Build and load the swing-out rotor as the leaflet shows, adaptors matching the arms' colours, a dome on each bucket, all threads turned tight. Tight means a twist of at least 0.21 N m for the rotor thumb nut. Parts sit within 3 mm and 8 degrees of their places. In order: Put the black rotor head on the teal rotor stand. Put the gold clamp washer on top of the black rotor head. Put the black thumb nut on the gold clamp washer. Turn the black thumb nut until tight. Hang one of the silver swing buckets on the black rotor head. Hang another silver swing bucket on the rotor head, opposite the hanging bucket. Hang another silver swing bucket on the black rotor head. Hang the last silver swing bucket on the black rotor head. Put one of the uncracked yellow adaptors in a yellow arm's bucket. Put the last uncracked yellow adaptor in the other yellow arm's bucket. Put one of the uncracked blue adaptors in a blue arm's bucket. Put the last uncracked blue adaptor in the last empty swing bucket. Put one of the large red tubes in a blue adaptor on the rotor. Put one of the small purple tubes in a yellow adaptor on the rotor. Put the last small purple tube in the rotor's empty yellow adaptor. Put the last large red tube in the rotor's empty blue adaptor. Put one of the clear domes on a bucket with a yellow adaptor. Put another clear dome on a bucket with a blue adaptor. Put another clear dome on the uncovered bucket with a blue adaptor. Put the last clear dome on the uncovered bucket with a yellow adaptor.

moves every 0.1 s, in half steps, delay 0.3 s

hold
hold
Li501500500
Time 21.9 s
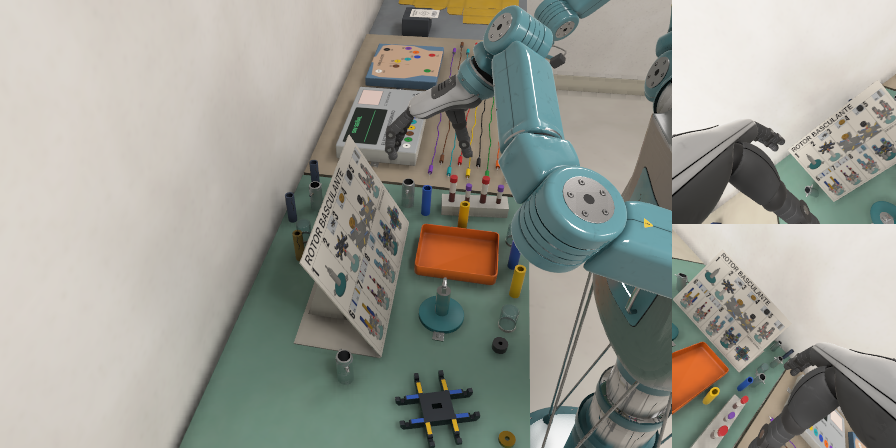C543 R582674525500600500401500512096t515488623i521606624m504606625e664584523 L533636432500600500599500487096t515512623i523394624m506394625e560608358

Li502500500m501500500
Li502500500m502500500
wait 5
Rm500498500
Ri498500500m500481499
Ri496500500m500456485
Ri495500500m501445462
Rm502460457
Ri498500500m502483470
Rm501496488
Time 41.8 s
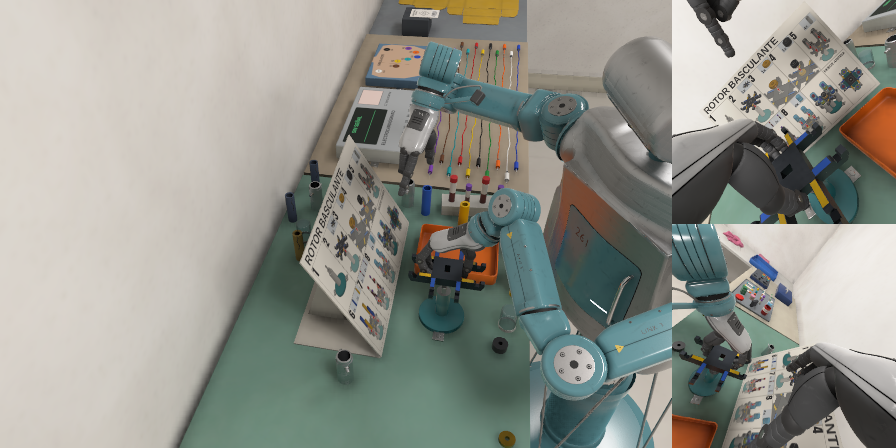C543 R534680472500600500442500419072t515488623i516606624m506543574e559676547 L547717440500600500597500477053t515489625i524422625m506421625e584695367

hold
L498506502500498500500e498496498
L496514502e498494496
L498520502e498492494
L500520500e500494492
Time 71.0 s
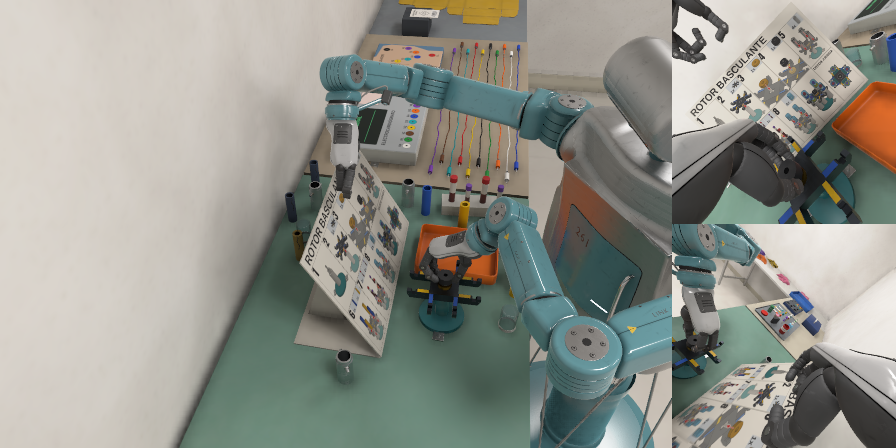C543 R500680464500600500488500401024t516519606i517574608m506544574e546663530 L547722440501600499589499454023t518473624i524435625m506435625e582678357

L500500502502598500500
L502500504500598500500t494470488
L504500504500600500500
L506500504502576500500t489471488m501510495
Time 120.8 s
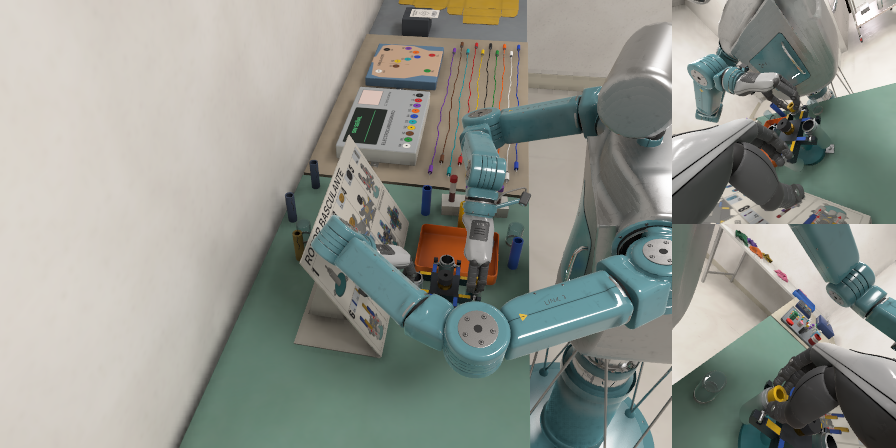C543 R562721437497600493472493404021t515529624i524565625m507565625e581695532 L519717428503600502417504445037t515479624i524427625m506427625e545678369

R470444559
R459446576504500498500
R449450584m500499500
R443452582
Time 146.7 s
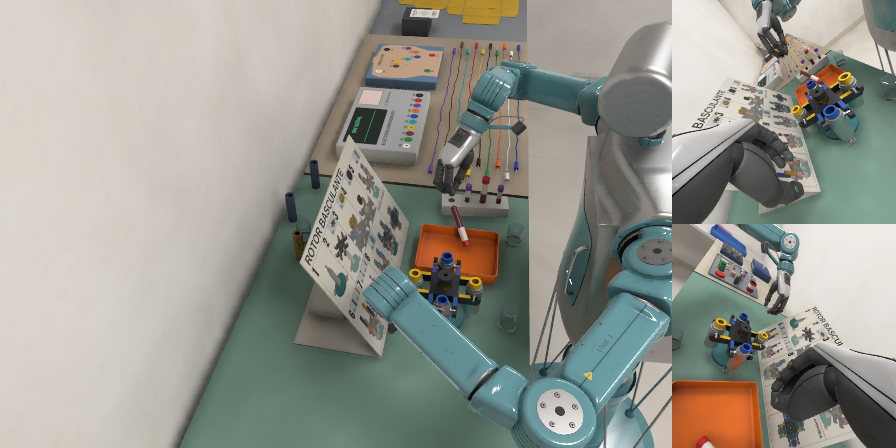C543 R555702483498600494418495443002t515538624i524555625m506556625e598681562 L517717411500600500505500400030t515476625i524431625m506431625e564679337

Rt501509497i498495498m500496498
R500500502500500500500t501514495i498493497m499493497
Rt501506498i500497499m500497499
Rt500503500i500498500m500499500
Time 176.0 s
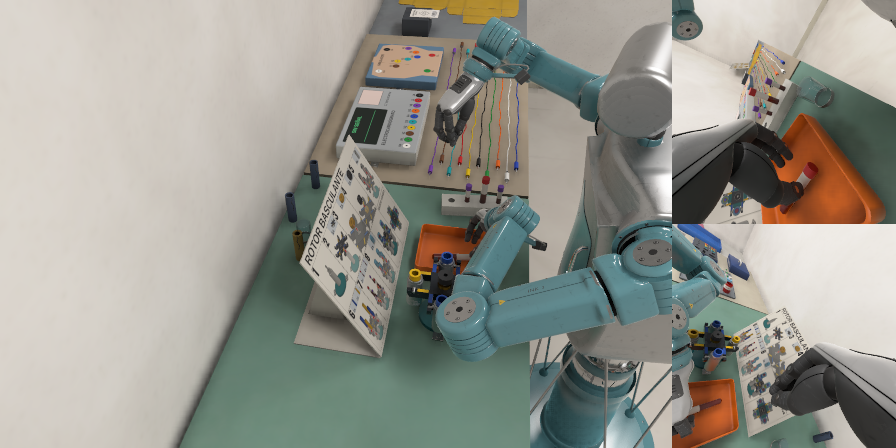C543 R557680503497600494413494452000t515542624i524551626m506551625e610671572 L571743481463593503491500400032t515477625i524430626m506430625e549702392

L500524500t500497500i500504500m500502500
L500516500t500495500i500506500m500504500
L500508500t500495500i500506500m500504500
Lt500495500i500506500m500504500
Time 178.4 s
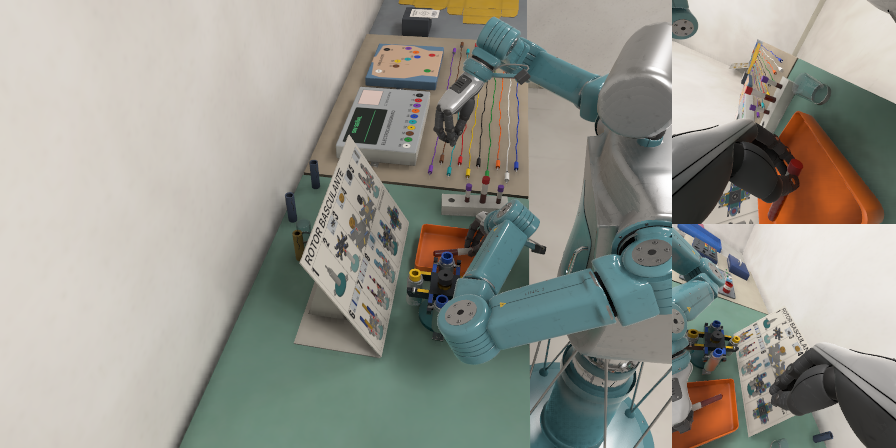C543 R557680503497600494413494452000t515542624i524551626m506551625e610671572 L570741481463593504491500400010t515466624i524439626m506444625e549701393

hold
hold
hold
hold
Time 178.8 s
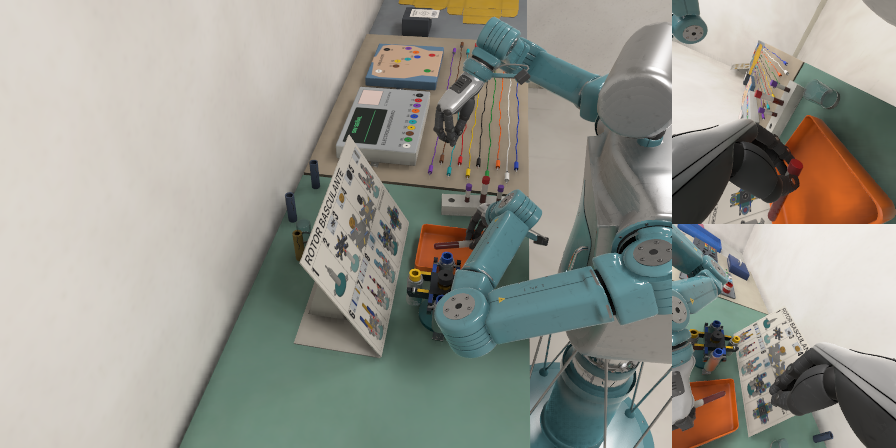C543 R557680503497600494413494452000t515542624i524551626m506551625e610671572 L570738481463593504491500400010t515466624i524439626m506444625e548700393

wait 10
L494486494500500494500
L483470485499500486500e487472474
L475454473499500476500e482460455
L471444465499498468500e486456444
L473434463499498464500
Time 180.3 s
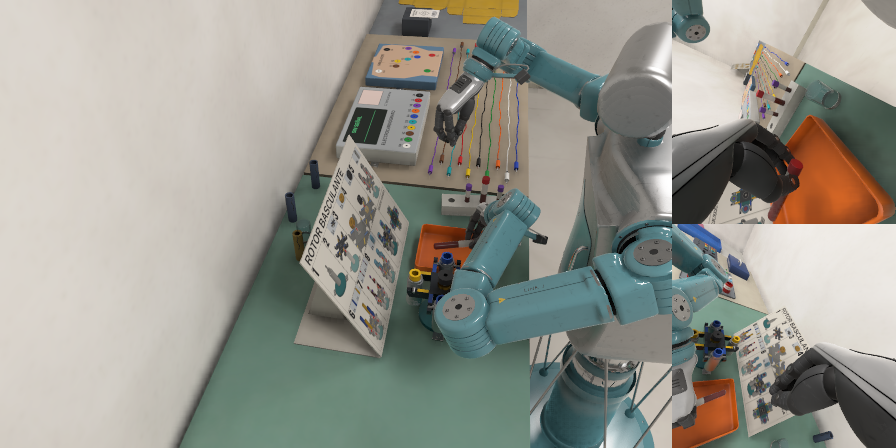C543 R557680503497600494413494452000t515542624i524551626m506551625e610671572 L569735480467594503491500400010t515466624i524439626m506444625e547697391

L475430463499498464500
L475430463499498464500
L473432463499498462500
L473434461499500462500
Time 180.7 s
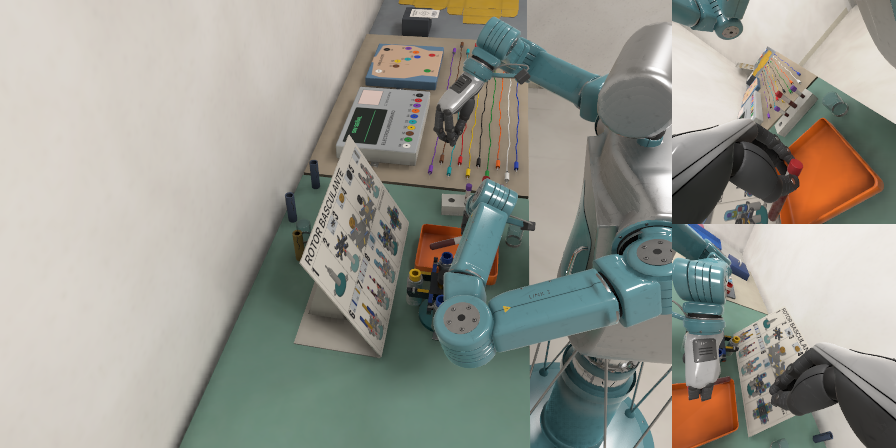C543 R557680503497600493413494452000t515542624i524551626m506551625e610671572 L565723472490599502492502400010t515466624i524439626m506444625e545688379

L473436461499500464500
L469440461499500464500
L467444463499500462500
L465452459499500462500
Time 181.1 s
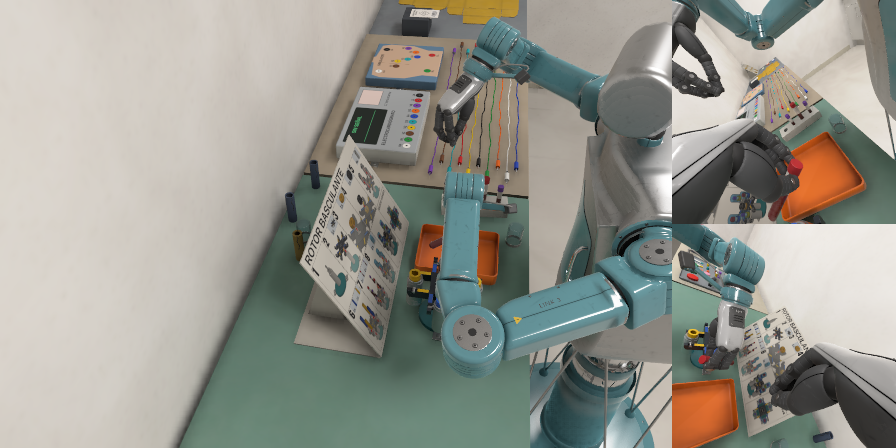C543 R557680503497600494413494452000t515542624i524551626m506551625e610671572 L560709464516599502494503400010t515466624i524439626m506444624e545683371

L460462457499500464500
L458472453499500464500
L458480451499500464500
L460490445499500464500
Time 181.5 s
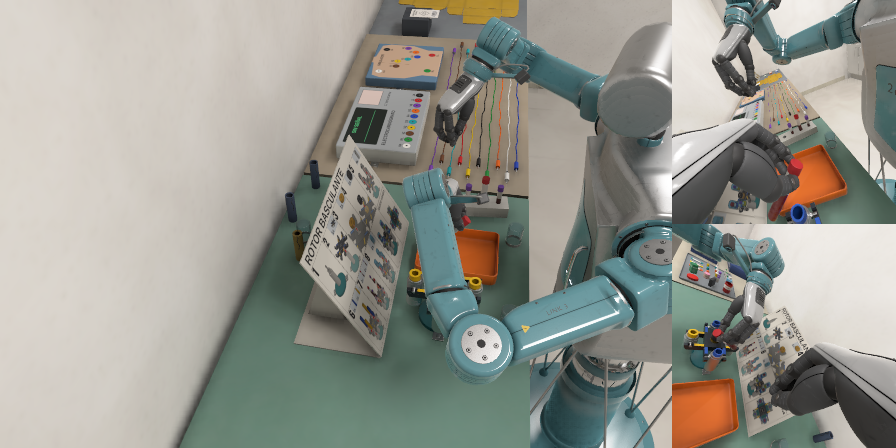C543 R557680503497600494413494452000t515542624i524551626m506551625e610671572 L553698456541591502495504400010t515466624i524439626m506444624e546682366

L462496443501500464500
L468502439501500464500
L472506437499500464500
L478510437499502464500e509510482
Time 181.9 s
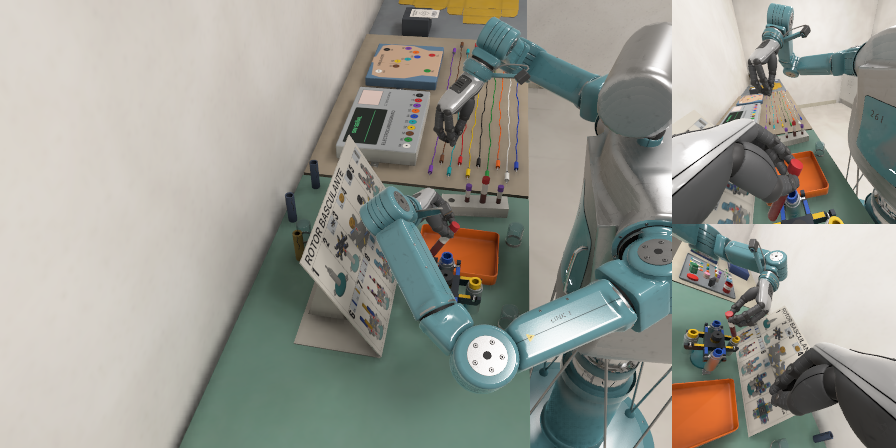C543 R557680503497600494413494452000t515542624i524551626m506551625e610671572 L546695445564577502496506400010t515466624i524439626m506444624e548685363

L484510439499502464500
L492512446501502466500
L498512456501500470500
L501508474499500480500t502489497i499510497m499502499
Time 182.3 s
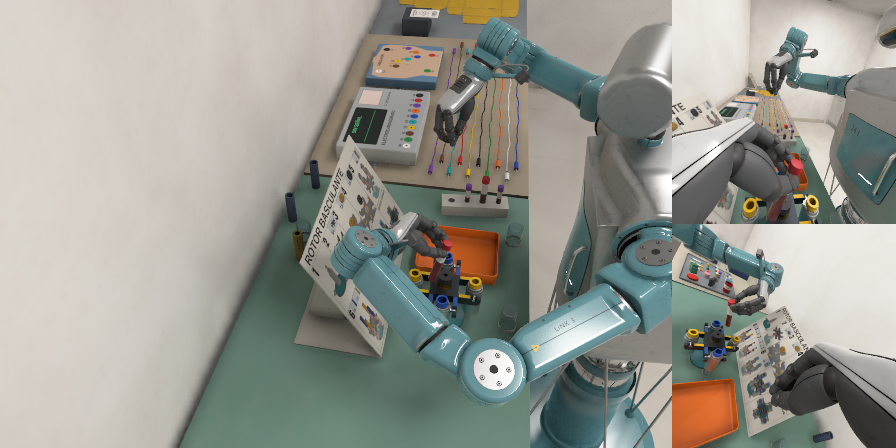C543 R557680503497600494413494452000t515542624i524551626m506551625e610671572 L542695433579561502497507400010t515466624i524439626m506444624e550687360

hold
hold
Lt503488497i498509497
hold
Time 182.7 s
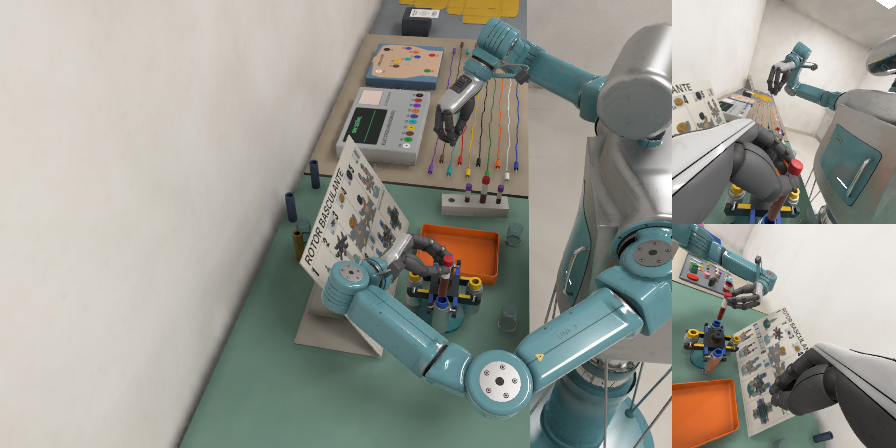C543 R557680503497600494413494452000t515542624i524551626m506551625e610672572 L542696425589545502498508400010t514467624i524440626m506444625e552690357

hold
hold
hold
hold
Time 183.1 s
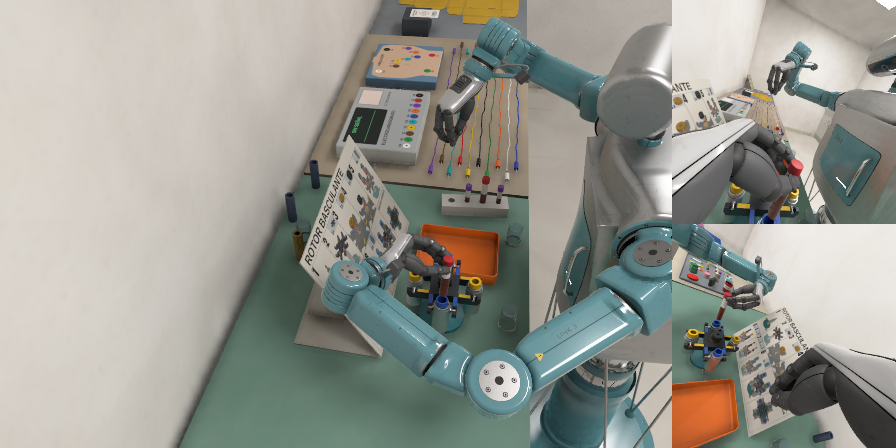C543 R557680503497600494413494452000t515542624i524551626m506551625e610672572 L542696425589546502498508400010t514467624i524440626m506444624e552690357

Lm500501500
hold
hold
hold
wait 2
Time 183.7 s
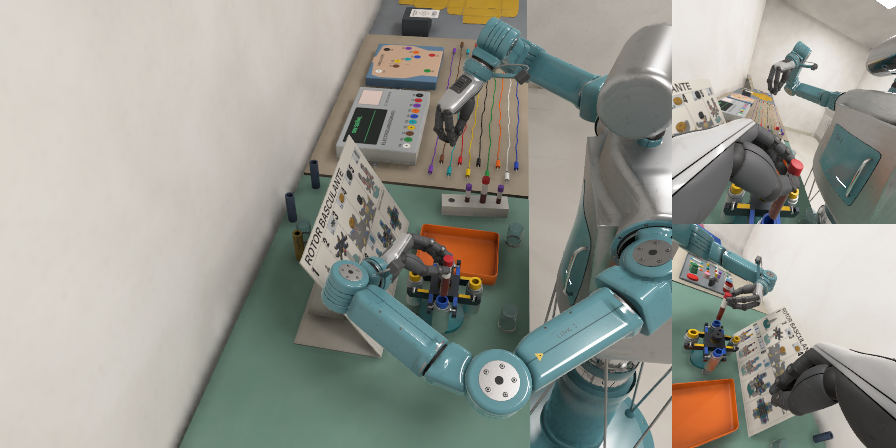C543 R557680503497600494413494452000t515542624i524551626m506551625e610672572 L542696425589546502498508400010t514467624i524440626m506443625e552690357

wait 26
Li498510496
hold
hold
hold
hold
hold
hold
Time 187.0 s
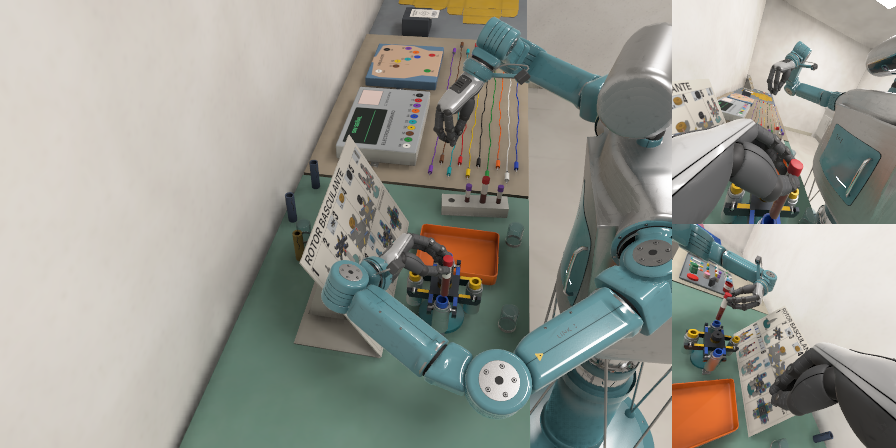C543 R557680503497600494413494452000t515542624i524551626m506551625e610672572 L542696425589546502498508400010t514467624i524440626m506443625e552690357

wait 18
L496504500502500496500
L492506498502500494500
L494512498
L498514500500500498500
L500516500
L500518500
L500522500
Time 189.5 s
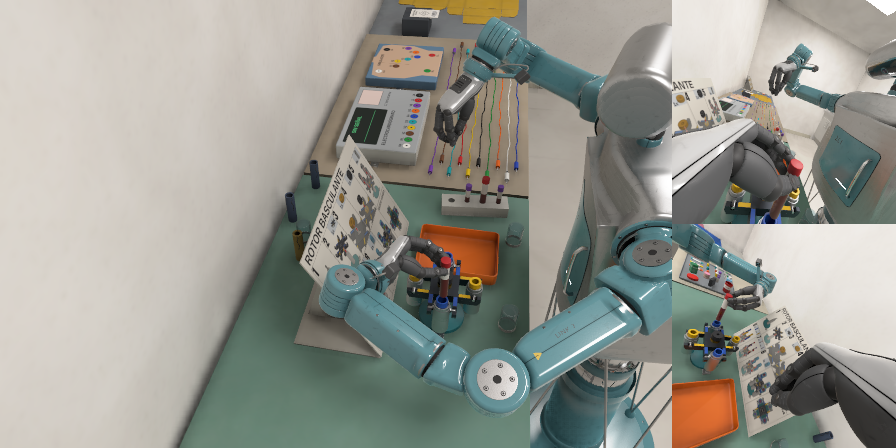C543 R557680503497600494413494452000t515542624i524551626m506551625e610672572 L541698425590543502498508400010t514467624i524440625m506443625e552691358

L500524500
hold
L500506500
hold
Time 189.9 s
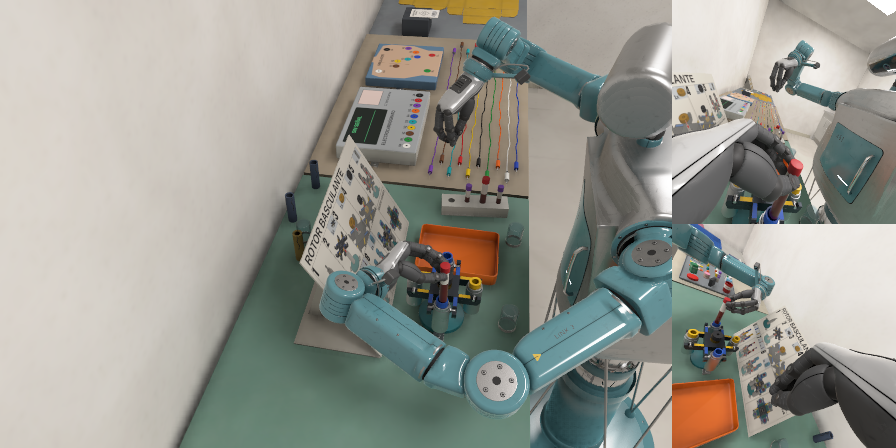C543 R557680503497600494413494452000t515542624i524551626m506551625e610672572 L541702425590543502498508400010t514467624i524440626m506443625e552693359

hold
hold
hold
hold
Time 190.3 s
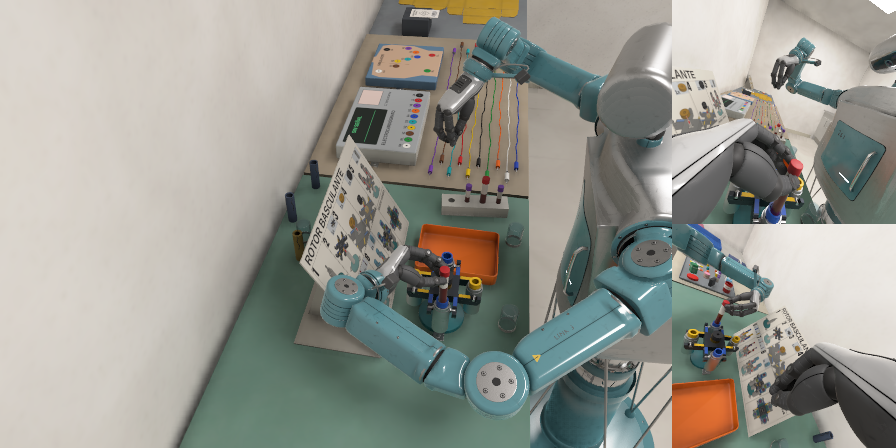C543 R557680503497600494413494452000t515542624i524551626m506551625e610672572 L541703425590543502498508400010t514467624i524440626m506443625e552694359

hold
hold
hold
Lm501500500
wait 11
R508506508500486500500 L500518500
R519514515500470500500t500501500i500501500m500501500 L500538500
R529524519500462500500t500492500i501509501m500509500 L500552502
R535528517502462500500t500484500i500515500m500514500 L500554500
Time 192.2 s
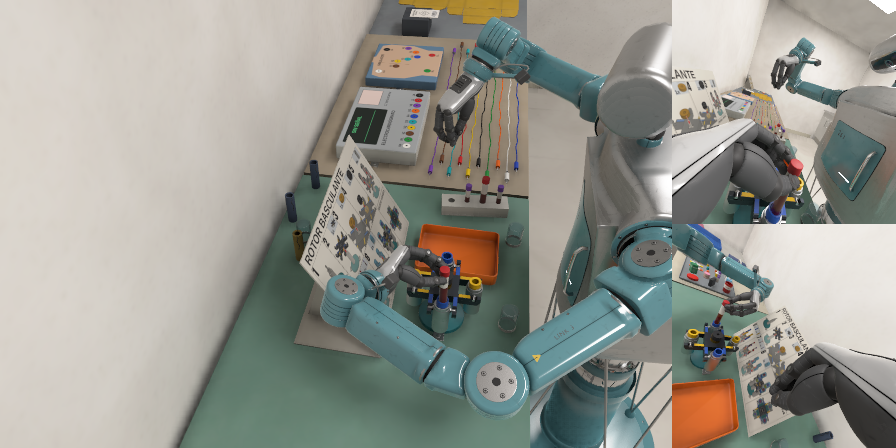C543 R557680503497600494414494449000t515542624i524551626m506551625e611672572 L541705425590543502498508400010t515467624i524440626m507443625e552694359

R539534515502462500500t500484500i500515500m500515500 L500550498e504512506
R539538515502462500500i499511499m500510500 L500542498e502508506
R539540517500462500500 L500528500e500506506
R539542517500462500500i500502500 L500518502t502491498i499508498
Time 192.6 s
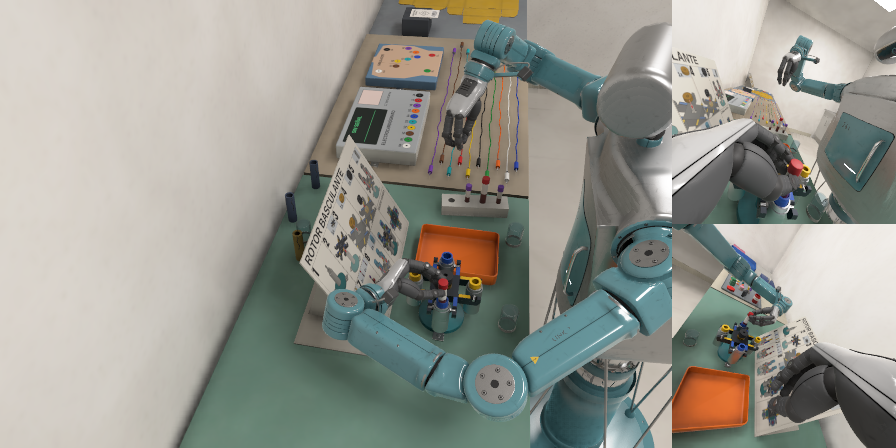C543 R563685506498600494429494430014t515532625i524561626m506562625e617676575 L541714425590543502498508400010t515467624i524440626m507443625e553697360

R539542517500462500500 Lt501497499i500503499
R539544517502462500500 L500504500500498500500t500501500i500499500m500499500
R537544517502462500500 L500504498t500502500
R537544515502462500500 L500500498t500502500i499499500m500497500
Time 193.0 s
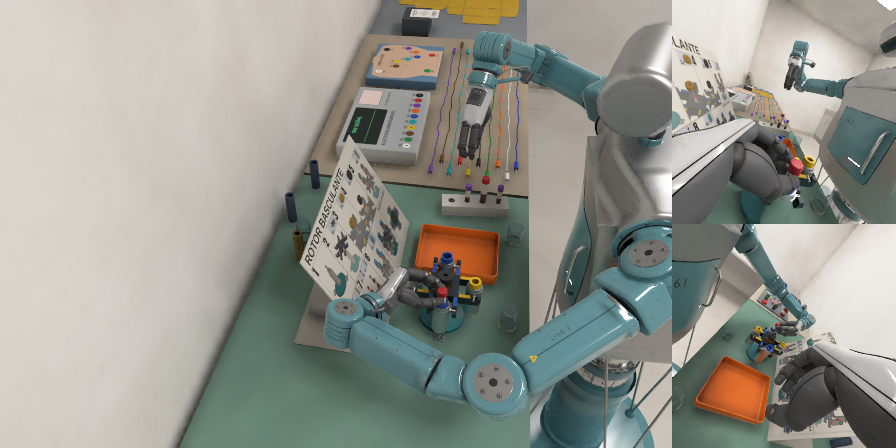C543 R572694510499600494454494412029t515525624i524569626m507569625e628680578 L541719425590543502498509400011t515467624i524439626m507443625e554699361

R535544517502462500500 L500484498t500503500i499498500
R535544517502462500500 L500466500t500505500i500495499m500491500
R533544519500462500500 L498456498
R533544519500462500500e518502501 L496458494i500497500
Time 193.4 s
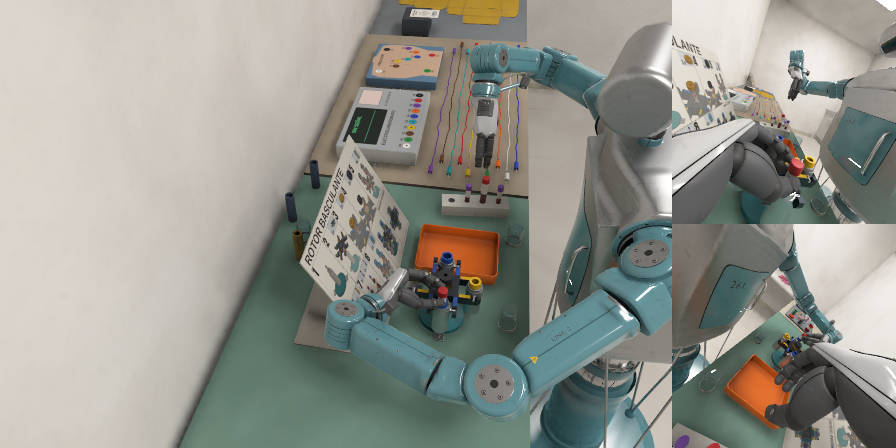C543 R580704513500600495479495402029t515525624i524569626m507569625e635683579 L541718425591542503499509400016t515469624i524437626m507440625e554699360

R531544517502462500500 L489472478
R529542519502462500500 L483488459m499499501
R527542517500462500500 L486510440i500501500
R527542519500464500500 L492526434
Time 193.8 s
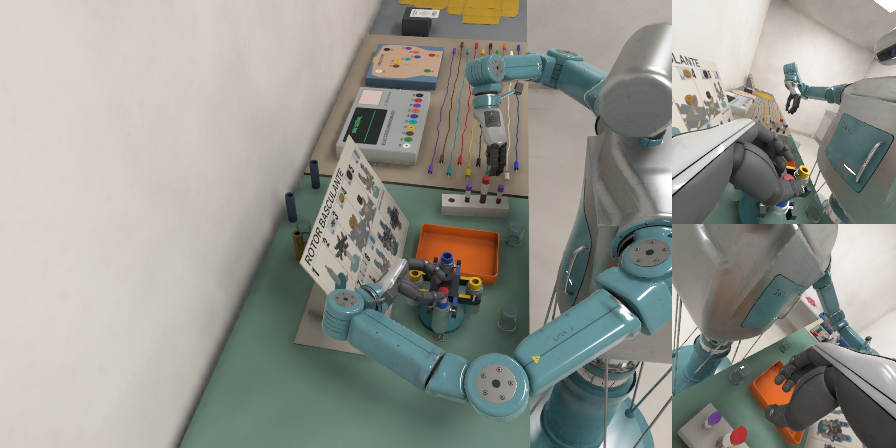C543 R587713517501600496507496400029t515525624i524569626m507569625e639684579 L540710423590543503499509400026t514473624i524432626m507433625e553695359

R527540517502462502500 L502538440
R523538517502462502500 L506538456
R519536515500462500500 L505526476
R517532515500466500500 L502510492
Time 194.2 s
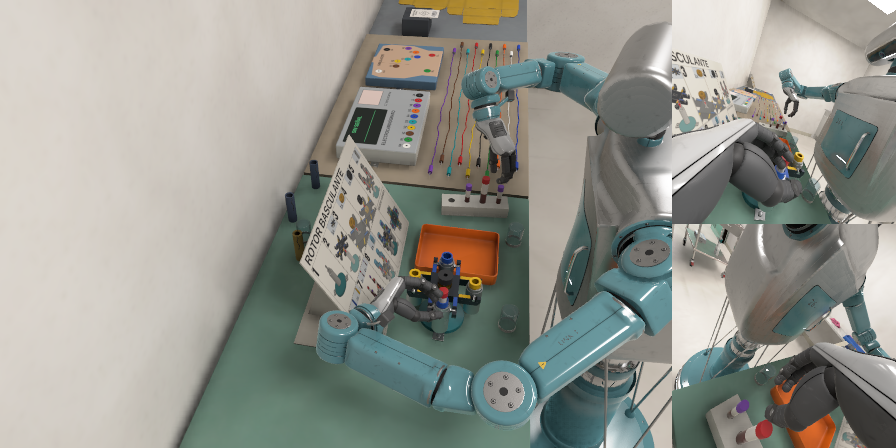C543 R592721521502600496533496406029t515525624i524569626m507569625e640686579 L538714411590543503500509400026t514473624i524433626m506432626e556696354

R510518510502478500500
hold
hold
R500502500500500500500
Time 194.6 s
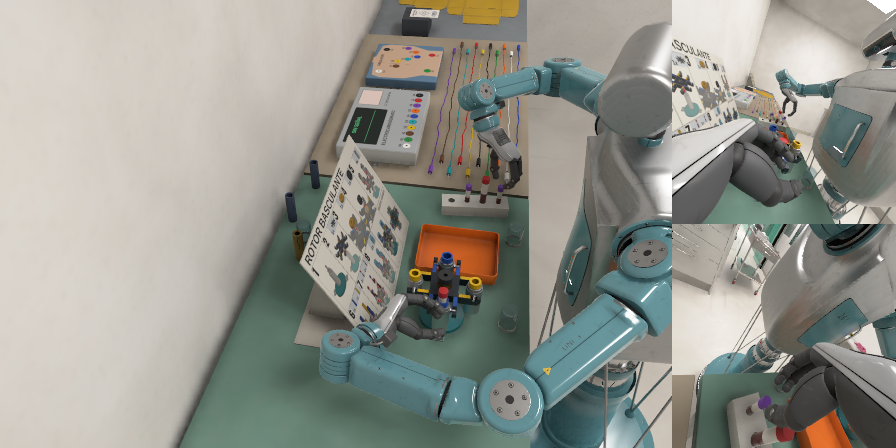C543 R596728524502600497554496416029t515525624i524569626m507569625e639689578 L539718408590542503499509400026t514473624i524433626m506432626e557697353

hold
R500500500
hold
hold
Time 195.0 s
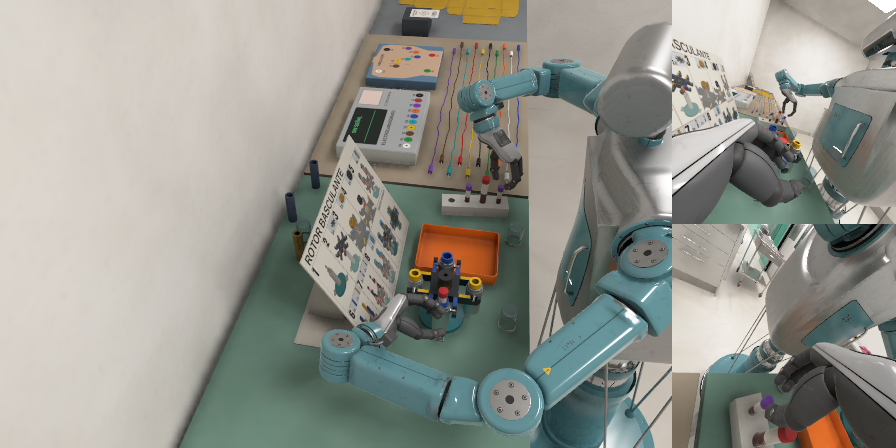C543 R596728524502600497555496416029t515525624i524569626m507569625e638689578 L539718408590543503499509400026t514473624i524433626m506432626e557697353

hold
R500516500t500503500i500498500m500499500
R500530502t501507499i499496499m500497499
R502536502t500505500i500494500m500495500
R500530500t500504500i500495500
R500518500t499503500i500496500m500496500
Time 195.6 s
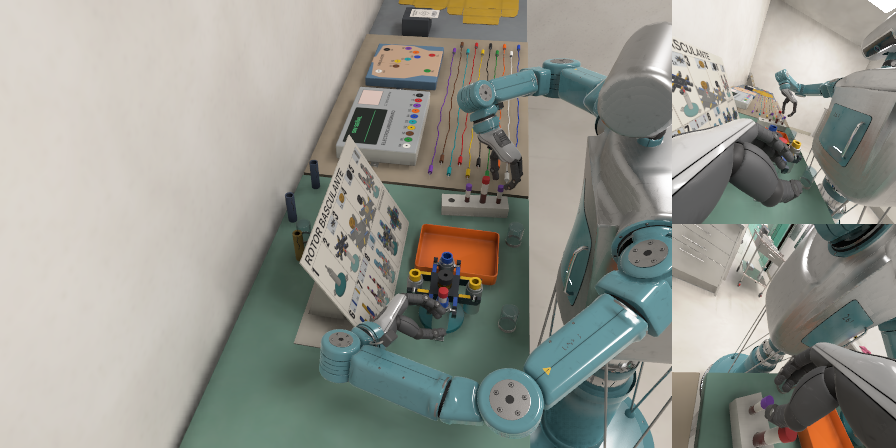C543 R596730524502600497554496416026t515527624i524568626m506568625e639690578 L539718408590543503499509400026t514473624i524433626m506432626e557697353

Rt500503500i500495500m500495500
Rt500504500i500495500m500495500
Rt500504500i500495500m500495500
Rt500499500i500494500m500495500
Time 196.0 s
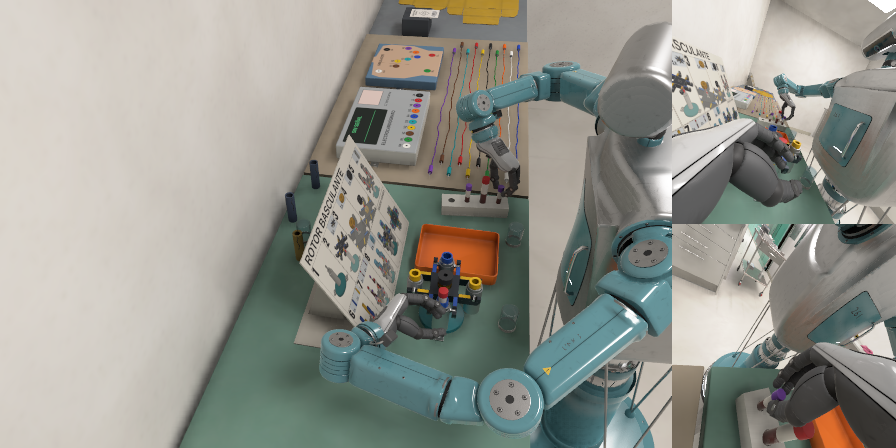C543 R596735524502600497555496416015t515532624i524562625m506563625e639691577 L539718408590543503499509400026t514473624i524433626m506432626e557697353

Rt500502499i500498499m500499499
Rt501508498i499497499m500498499
Rt501514496i499497498m500497498
Rt501514496i499495498m499495498
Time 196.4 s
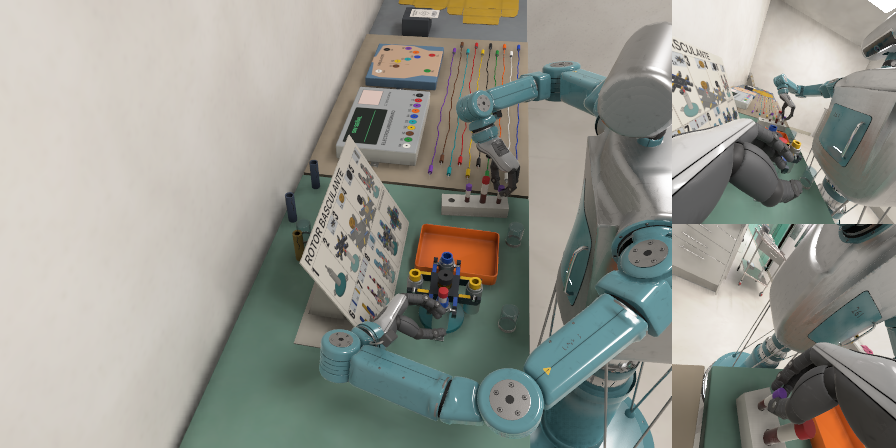C543 R596735524502600497554496416010t515532625i524556626m507558626e639691577 L539718408590543503499509400026t514473624i524433626m506432626e557697353

R500496500t501513496i499493498m499494498
R500478500
R500460498m500494497
R498452496
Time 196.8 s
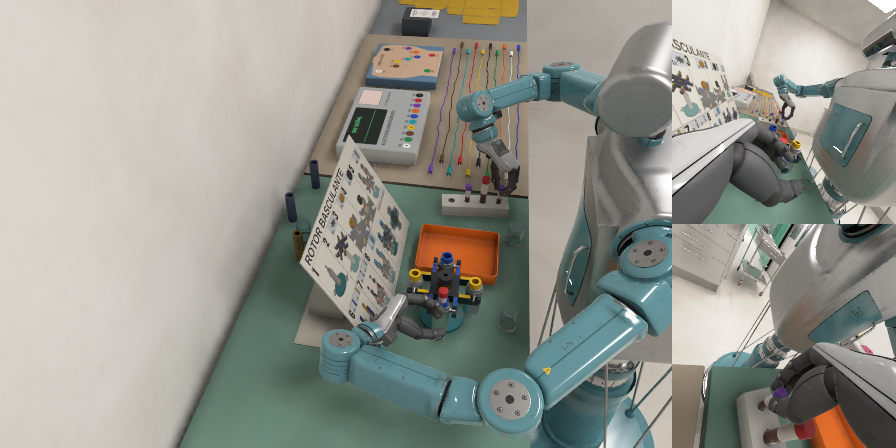C543 R596735524502600497554496416007t515535624i524557625m506558625e639691577 L539718408590543503499509400026t514473624i524433626m506432626e557697353

R492452488500502500500
R481456463500504498500
R470460437500504498500e431516482
R463464415500504498500
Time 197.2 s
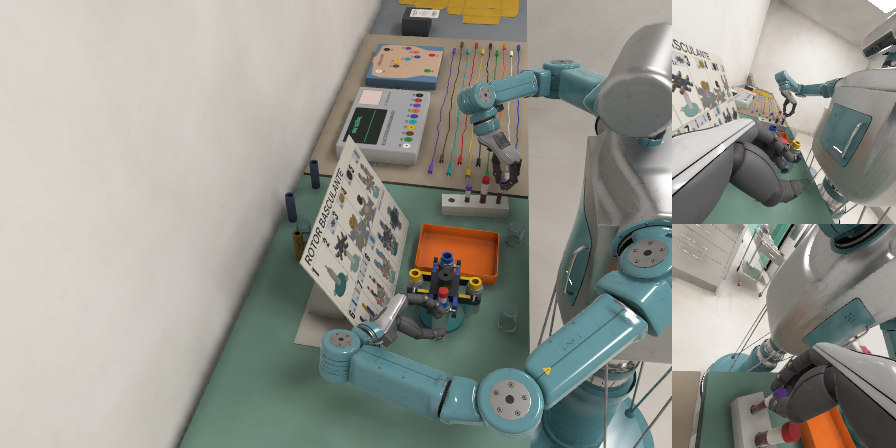C543 R595727524502600497554497416007t515535624i525556626m506558625e637689578 L539718408590543503499509400026t514473624i524433626m506432626e557697353

R463466405500506498500
R462470401500506498500
R460472401498506498500
R458476399498506498500
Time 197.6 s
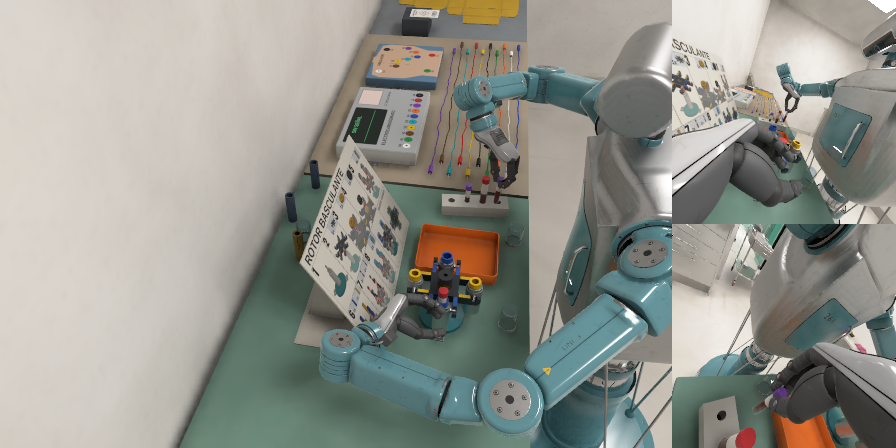C543 R589719510503600498552496414007t515535624i525556626m506558625e620693572 L539718408590542503499509400026t514473624i524433626m506432626e557697353

R460476399498506498500
R460476399
R460476399500506500500
R460476399500506500500e429480426
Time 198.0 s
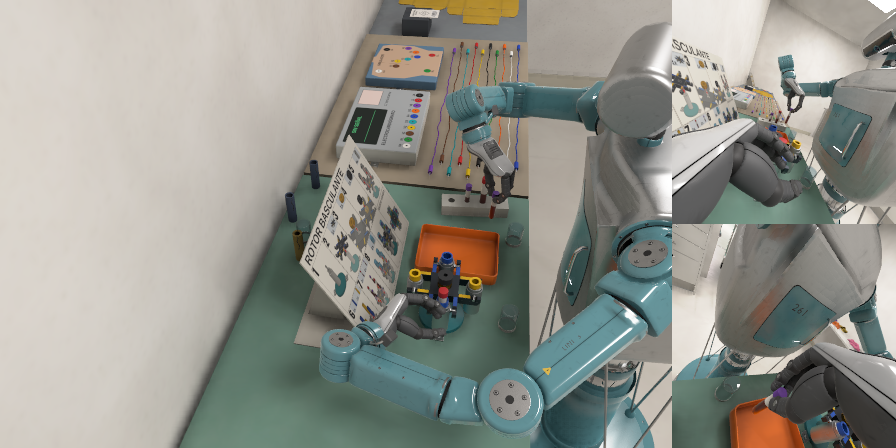C543 R581713489505600497548495412007t515535624i525556626m506558625e600695559 L539718408590543503499509400026t514473624i524433626m506432626e557697353

R460476399498506500500e437476424 Le498492498
R462476399498506500500
R464474399498506500500
R464476399498506500500
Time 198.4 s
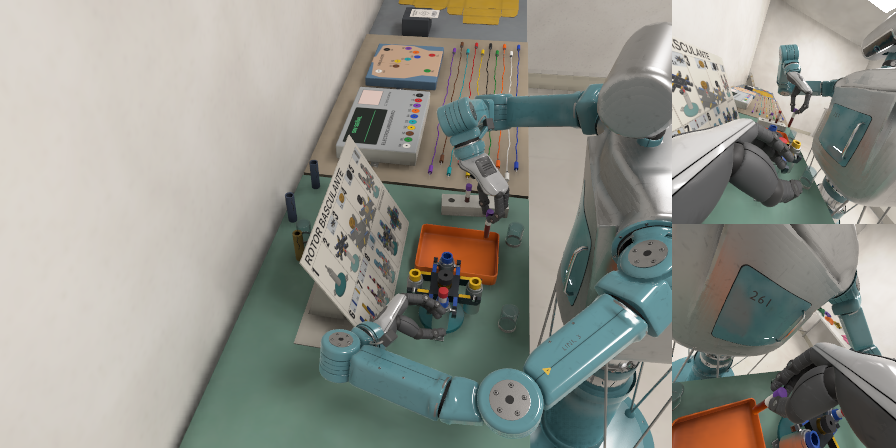C543 R574709471506600498545495411007t515535624i525556626m506558625e588693547 L539718408590543503499509400026t514473624i524433626m506432626e557697353

R467478405498506498500
R473486421
R482492441498504500500
R491496468
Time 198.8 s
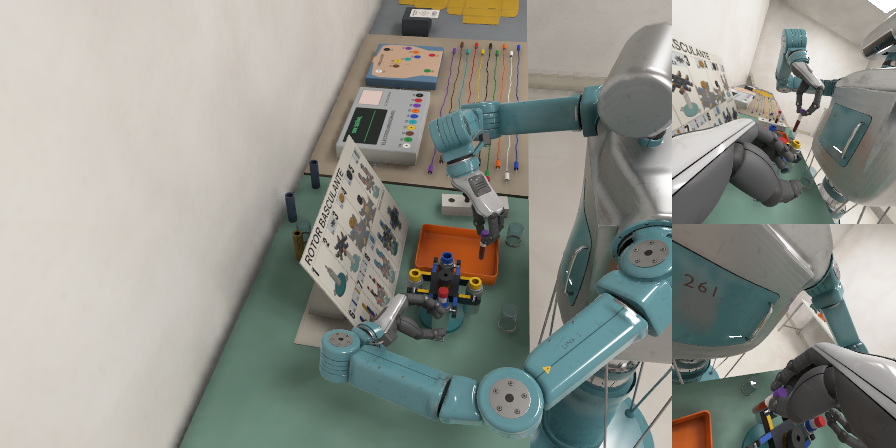C543 R566703447507600497541494409007t515535624i525556626m506558625e576686524 L539718408590542503499509400026t514473624i524433626m506432626e557696353

R496498490i498493497
hold
R500500500
hold
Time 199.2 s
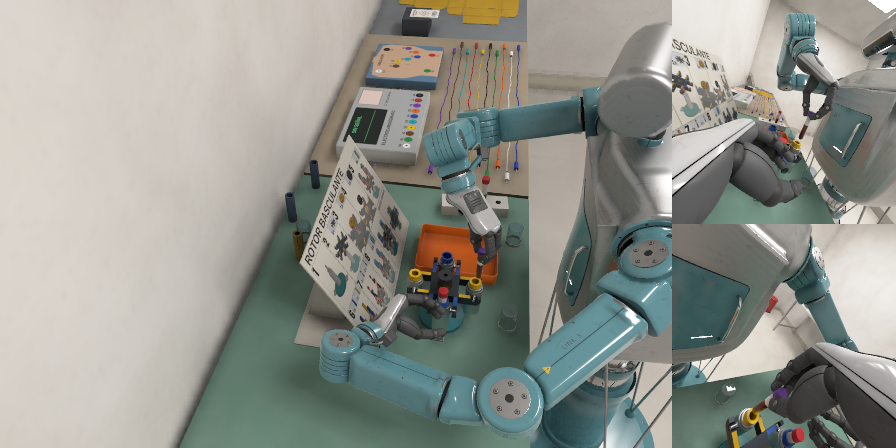C543 R563701436508600496539494408007t515535624i525556626m506558625e574684517 L539718408590543503499509400026t514473624i524433626m506432626e557696353

hold
hold
R498502504500500504500
R498504506498500506500
R498508504498500506500
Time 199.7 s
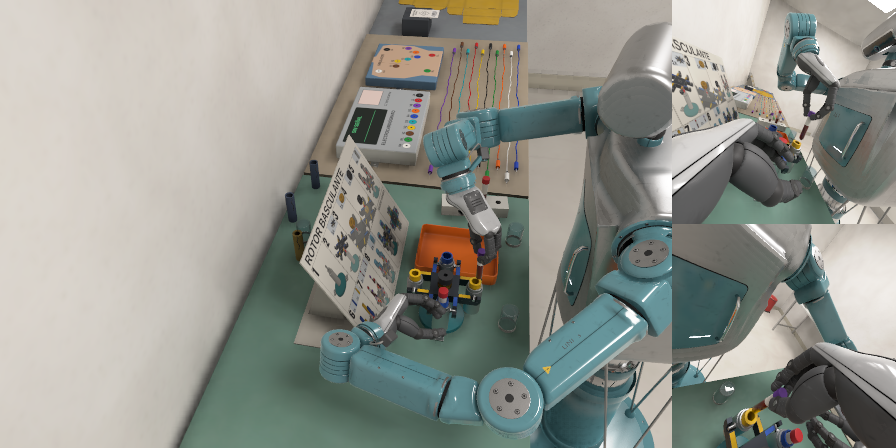C543 R563701436507600496539493408007t515535624i524556625m506558625e574685517 L539718408590543503499509400026t514473624i524433626m506432626e557696353

R500510502
R500514500
R500518500
R500522500
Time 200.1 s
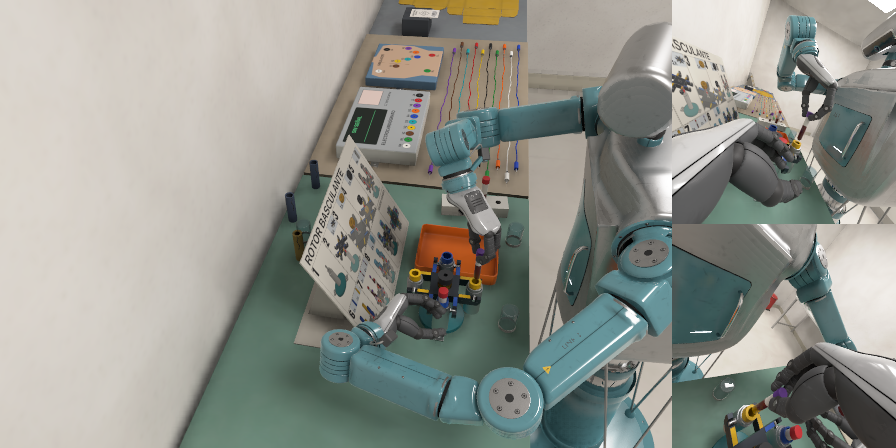C543 R562703437504600495539494408007t515535624i524556625m506558625e574686519 L539718408590543503499509400026t514473624i524433626m506432626e557696353

R500522500
R500516500
R500506500
hold
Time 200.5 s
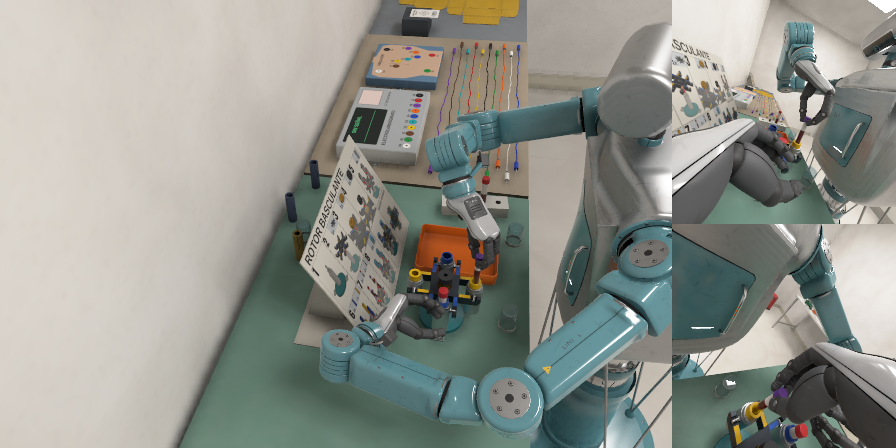C543 R562707437504600495539494408007t515535624i524556625m506558625e575688519 L539718408590543503499509400026t514473624i524433626m506432626e557696353

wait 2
R500516500
R500534500
R500544500
R500540500
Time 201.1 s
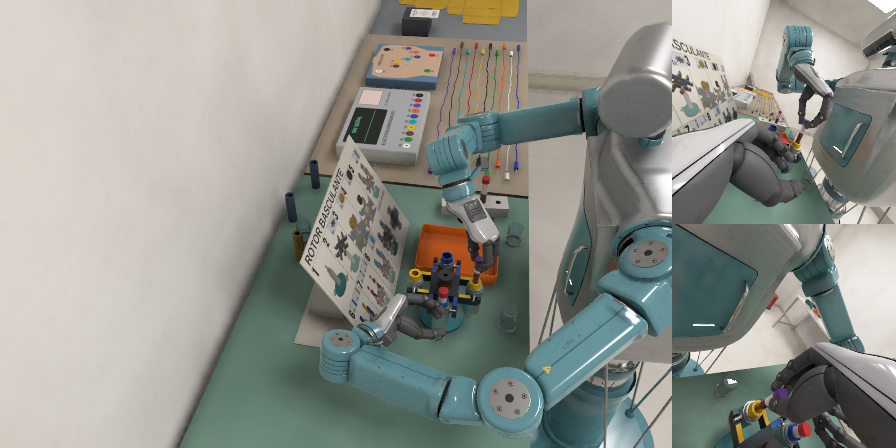C543 R562708437504600495539494408007t515535624i524556625m506558625e576689519 L539718408590543503499509400026t514473624i524433626m506432626e557696353

R500528500
R500516500t501510497i498495498m500496499e502502506
R500508500t500503499i499498499m500499499
Rt500499500i500501500m500501500
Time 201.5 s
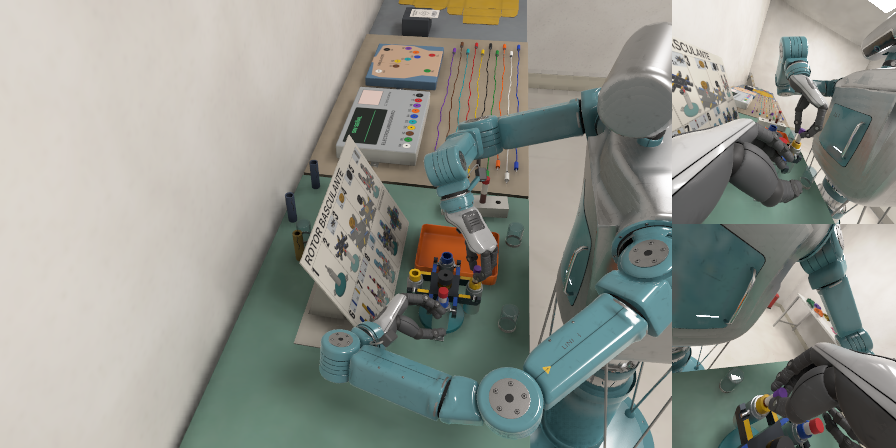C543 R562716437504600495539494408007t515535624i524556625m506558625e577694520 L539718408590543503499509400026t514473624i524433626m506432626e557696353

R500500500500498500500t500499500m500501500
R500494500t500498500i500502500m500502500
R500478500t500498500i500502500m500502500
R498460502t500494500i500507500m500506500
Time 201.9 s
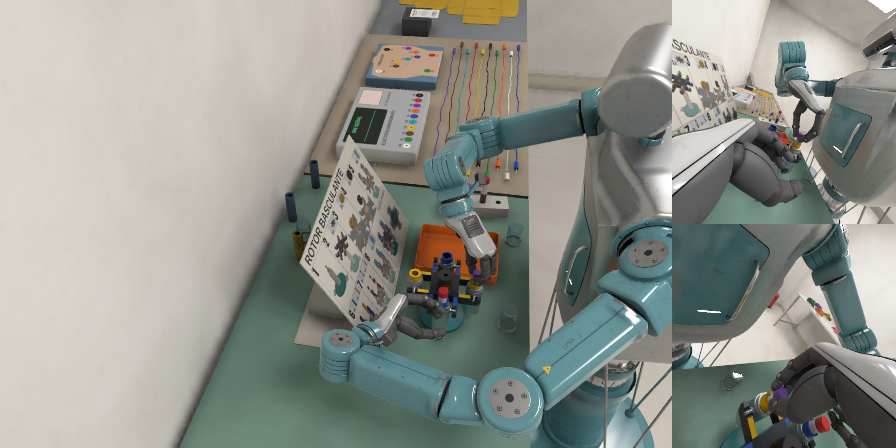C543 R562717437504600495540494408009t515534624i524557625m506559625e577693520 L539718408590543503499509400026t514473624i524433626m506432626e557696353

R492452512500504500500i500507500
R481452529502510500500t500497500
R468456555502514500500
R457458578502514502500
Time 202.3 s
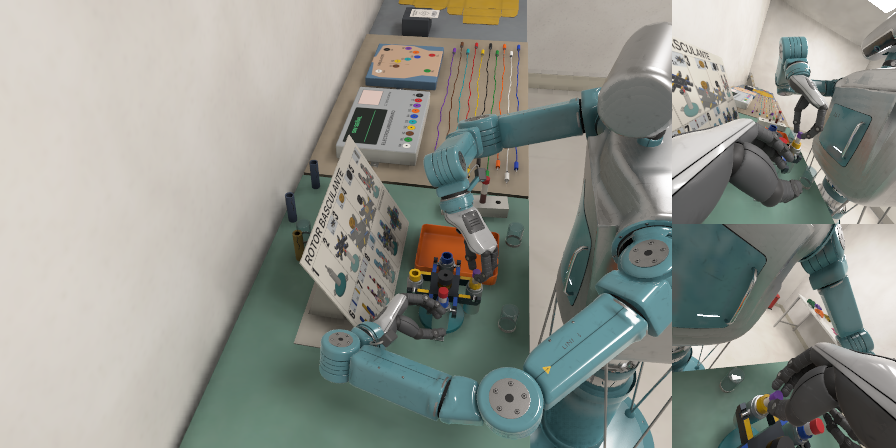C543 R562712437504600495540494409018t515530624i524562625m506563625e576690520 L539718408590542503499509400026t514473624i524433626m506432626e557696353

R451462590502514502500
R449466594502514500500 L500496502t501502500i500498500m500499500
R447470594502514500500 L498478510500500506500
R447470592502514502500 L501456526499498514500
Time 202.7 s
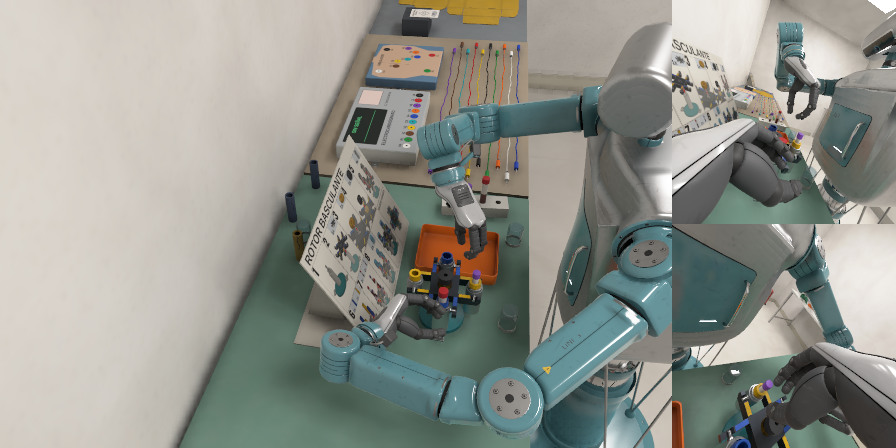C543 R555703450502600496531495405023t515528624i524566625m506566625e577685530 L539718408590542503499509400026t514473624i524433626m506432626e557696353

R447468592502514502500 L512444554499496524500
R447466592502514500500 L525446579499496528500
R447466592504514500500 L533460595499496530500
R447466592504514502500 L540478605499496528500
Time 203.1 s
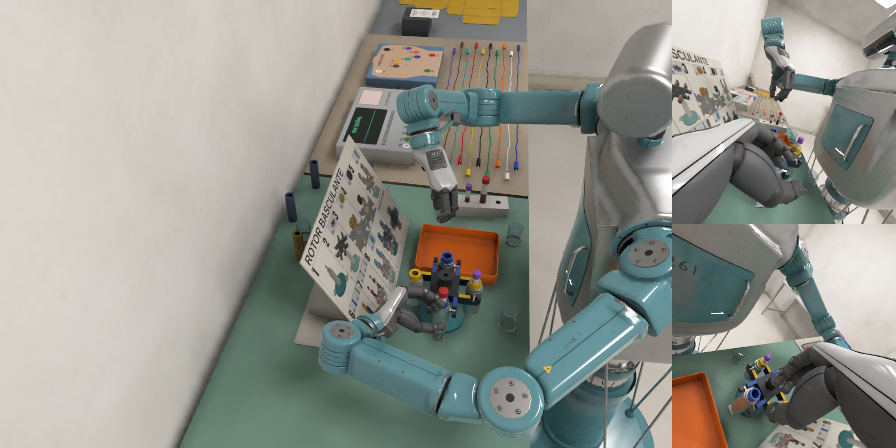C543 R544696469501600496521496402023t515528624i524566625m506566625e580680538 L539712412587548504500508400029t515475624i524431626m506431626e556693351

R449464592502514502500e507456520 L542494609499496528500e483496525
R451464594502514502500 L542506611499496528500e481496533
R453464594504514502500 L542516609501496528500
R457466588504514502500 L540522609501496528500
